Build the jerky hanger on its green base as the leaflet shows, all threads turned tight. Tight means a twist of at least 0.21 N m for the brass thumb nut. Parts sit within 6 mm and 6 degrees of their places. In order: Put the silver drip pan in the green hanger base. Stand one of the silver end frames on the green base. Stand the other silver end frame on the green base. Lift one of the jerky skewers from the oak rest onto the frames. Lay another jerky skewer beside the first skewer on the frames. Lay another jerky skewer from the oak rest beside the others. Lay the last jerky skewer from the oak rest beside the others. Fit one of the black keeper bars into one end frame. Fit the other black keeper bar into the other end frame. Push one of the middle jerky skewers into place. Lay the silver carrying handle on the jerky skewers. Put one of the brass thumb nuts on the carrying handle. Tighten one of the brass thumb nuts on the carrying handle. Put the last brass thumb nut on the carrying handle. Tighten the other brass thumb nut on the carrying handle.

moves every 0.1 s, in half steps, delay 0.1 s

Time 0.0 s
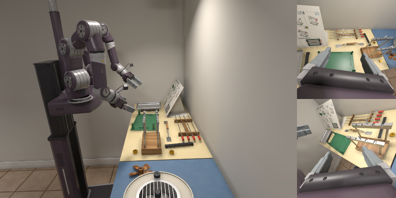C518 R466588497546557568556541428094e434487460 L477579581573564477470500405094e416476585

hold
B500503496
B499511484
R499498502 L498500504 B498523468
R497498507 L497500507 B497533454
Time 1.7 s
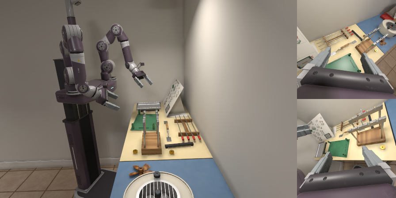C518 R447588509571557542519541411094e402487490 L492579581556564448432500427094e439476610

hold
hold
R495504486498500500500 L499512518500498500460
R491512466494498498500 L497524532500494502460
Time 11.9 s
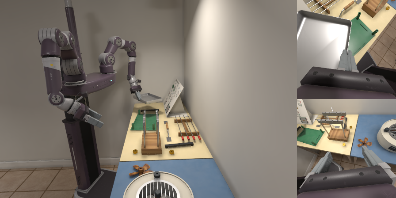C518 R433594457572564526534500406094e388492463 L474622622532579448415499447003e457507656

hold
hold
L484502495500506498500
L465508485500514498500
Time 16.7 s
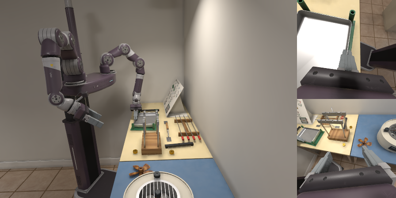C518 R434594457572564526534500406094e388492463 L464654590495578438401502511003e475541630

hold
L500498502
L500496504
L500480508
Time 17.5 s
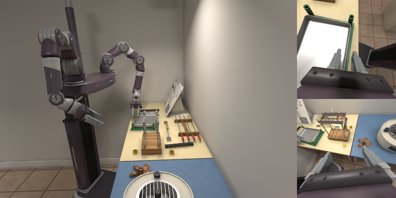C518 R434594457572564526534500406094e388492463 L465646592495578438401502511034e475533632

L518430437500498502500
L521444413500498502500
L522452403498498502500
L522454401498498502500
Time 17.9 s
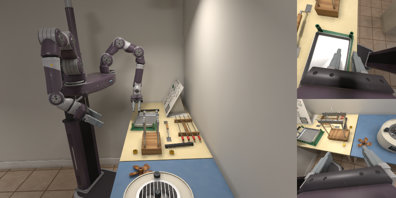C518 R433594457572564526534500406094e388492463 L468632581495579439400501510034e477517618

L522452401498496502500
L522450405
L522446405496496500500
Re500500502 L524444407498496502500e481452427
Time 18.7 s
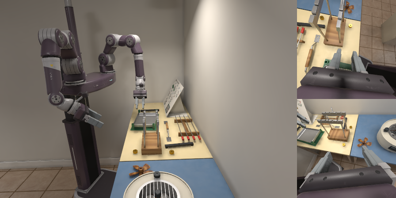C518 R434594457572564526534500406094e388492464 L478612542496579439400498505034e470497582

L523440411498496500500
L521440415498496502500
L521442419
L519450429498498500500
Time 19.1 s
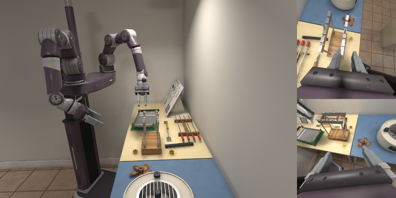C518 R433594457572564526534500406094e388492464 L483598520497579439400497502034e464489573

L516458441
L510468458
L507476470
L503486486
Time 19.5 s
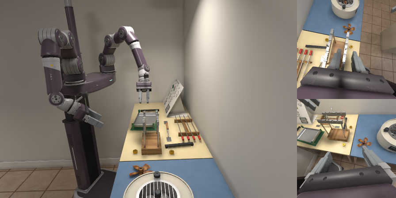C518 R433594457572564526534500406094e388492464 L487589507497579439400497501034e461485568

L502492498
hold
hold
hold
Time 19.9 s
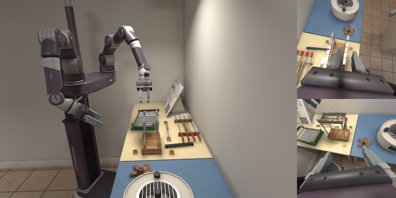C518 R433594457572564526534500406094e388492464 L488587504497579438400497501034e461485567

hold
hold
L496498504
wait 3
R498502502e500504496 L500504502e500508500
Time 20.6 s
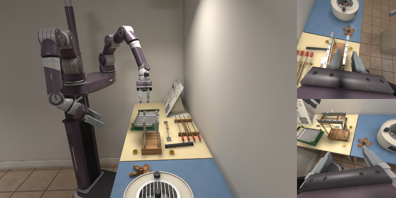C518 R433594457572564526534500406094e388492464 L487587505497579438400497501034e461485567

R498516502e500516496 L498516502e500520500
R498532502e500532496 L498532502e502532498
R500538502e502540494 L498538502e504538496
R500532502e500534496 L500532502e502532498
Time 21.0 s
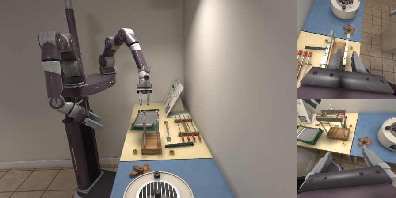C518 R433599457572564526534500406094e388496463 L487592505497579438400497501034e461489567

R498528504e500530500 L498528504e500532500
R498528504e500530500 L498528504e500532500
R498526504e500530500 L498528504e500532500
R498524502e500528502 L500524502e500528500
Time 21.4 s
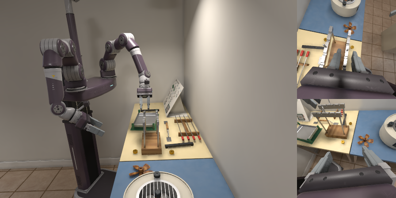C518 R433606457572564526534500406094e388503462 L487599505497578438400497501034e461496567

R498514502e498520506 L500514502e496520502
R500502502
hold
hold
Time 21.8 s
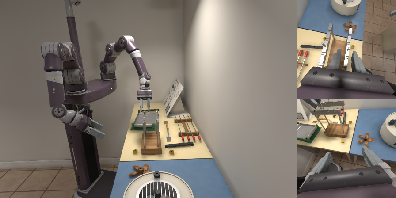C518 R433609457572564526534500406094e388507463 L487602505497578438400497501034e461500568

hold
L494510490
L489520480502500500500
L491528474
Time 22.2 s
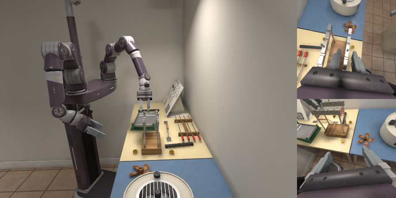C518 R433609457572564526534500406094e388507463 L487604503497579438400497501034e461500567

L495530476
L497526482
L498516488
L498508496
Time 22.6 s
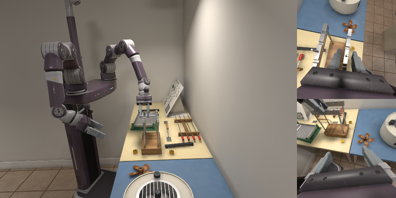C518 R434609457572564526534500406094e388507463 L486610498497579439400497501034e461506562

L498502500
hold
hold
L500498502500500500466
hold
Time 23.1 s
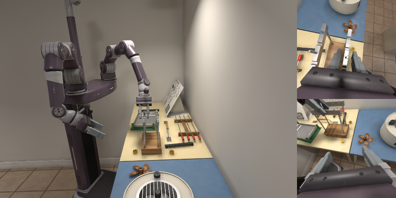C518 R433609457572564526534500406094e388507463 L486611497497579439400497501034e461507561

hold
L498498504
hold
hold
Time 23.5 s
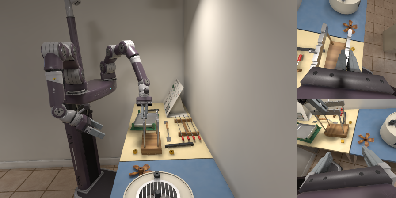C518 R433609457572564526534500406094e388507463 L486611497497579439400497501011e461507561

L500480502
L500456504
L502430506
L500416512
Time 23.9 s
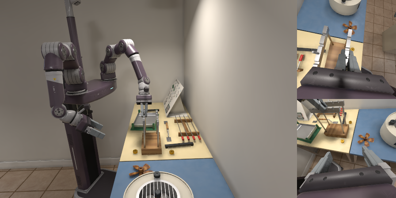C518 R434609457572564526534500406094e388507463 L486607497497579439400497501011e460504562

L500416540
L499428570
L500452594
L500474608
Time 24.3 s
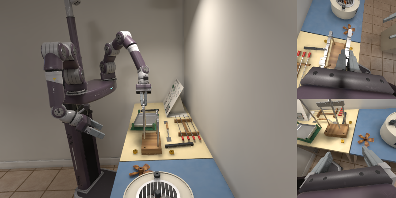C518 R433609457572564526534500406094e388507463 L486590505497579439400497501011e456491571

L498490612
L496494610
L498498612500498500500
L498498612500492500500
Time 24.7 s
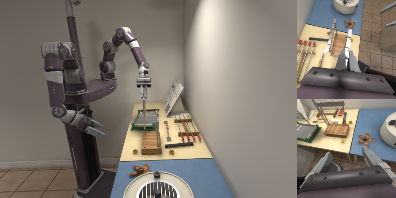C518 R434609457572564526534500406094e388507463 L486587528497579438400497501011e455484585

L500498608500480500500
L502498606502470500500
L502498596502464500500
L503498586502462500500
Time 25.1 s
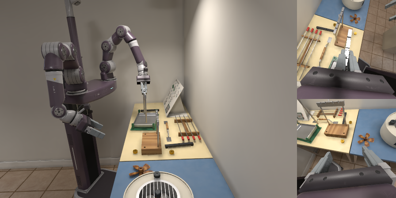C518 R434609457572564526534500406094e388507463 L487586551506578438401498487011e452480597

L505500580502462500500
L505498576502464500500
L505498574502462500500
L505498572500462500500
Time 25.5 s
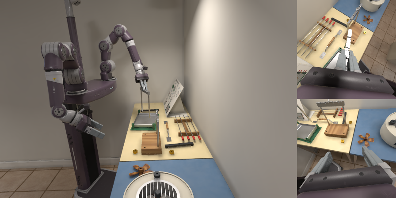C518 R433609457572564526534500406094e388507463 L488586568523579443408498460011e446478606

L503498570500462500500
L503496570502462500500
L503496568502464500500
L503496568502464500500
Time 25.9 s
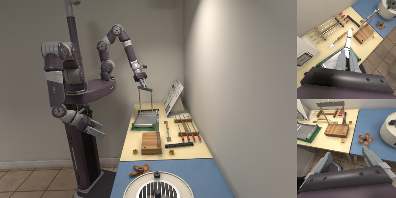C518 R433609457572564526534500406094e388507463 L489586583538579451423498436011e440477611

L503496572502462500500
L503494572502462500500
L503494574502462500500
L503494576502462500500
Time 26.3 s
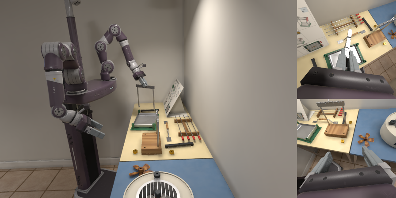C518 R433609457572564526534500406094e388507463 L490585598550579464443499418011e434476614

L503496580500462500500
L503500584500462500500
L501514584502464500500
L501526578502466500500
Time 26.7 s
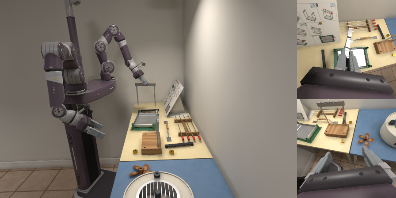C518 R433609457572564526534500406094e388507463 L491585614558578479468498405011e431476616

L500540556502472502500
L499546532502480502500
L499540514
L498528504502496500500
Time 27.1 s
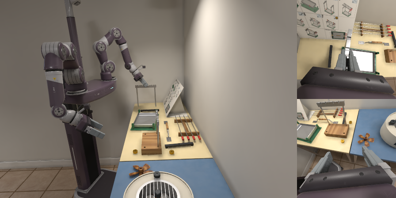C518 R433609457572564526534500406094e388507463 L491593626561579491487499401011e434483620

L498514502
hold
hold
L498498500
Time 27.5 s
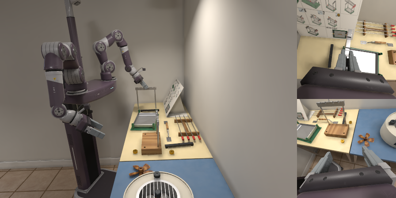C518 R433609457572564526534500406094e388507463 L491597627561579493489500401011e436486621

hold
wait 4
L502498500
hold
hold
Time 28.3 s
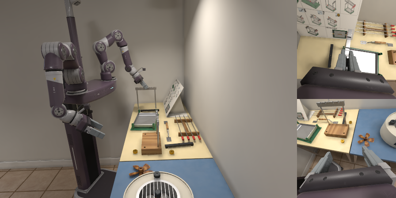C518 R433609457572564526534500406094e388507463 L491597627561579493489500401011e436486621

hold
L500502502
L502504500498500500500
L504506500
L506506500
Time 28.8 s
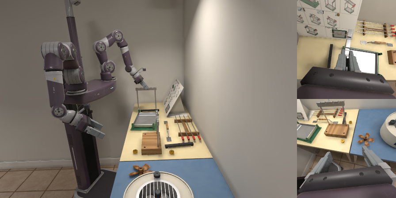C518 R433609457572564526534500406094e388507463 L492597626561579493489499401011e436486621

L504508500e514504503
Re500500500 L500506502e518502507
L500504502e514502505
Re500500502 L500506502e512502506
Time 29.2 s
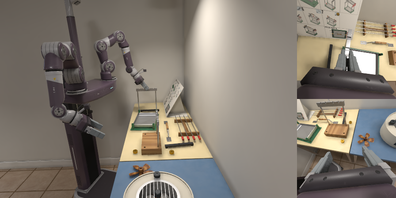C518 R433609457572564526534500406094e388507463 L493599626561579492489499401011e439487622

L498506500
L498508500
L498510500
L500510500
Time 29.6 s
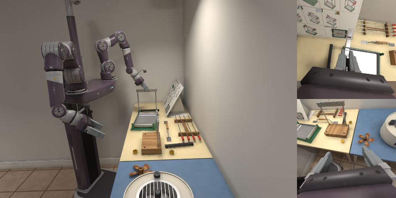C518 R433609457572564526534500406094e388507463 L493601626561579493488500401011e441489623

L500508500
L500508500
L498510500
L498510500
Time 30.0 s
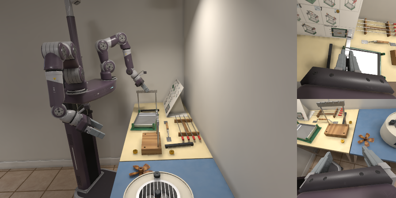C518 R433609457572564526534500406094e388507463 L493604626561579493488500401011e443491624

L498510500
L500510500
L500510502
L498508502
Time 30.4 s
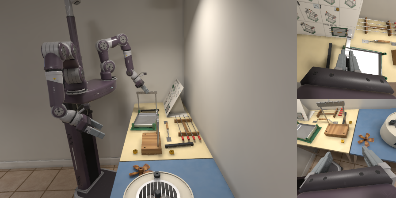C518 R433609457572564526534500406094e388507463 L493606626561579493488500401011e444493624

L498508500
L498510500
L500510500
L500508500
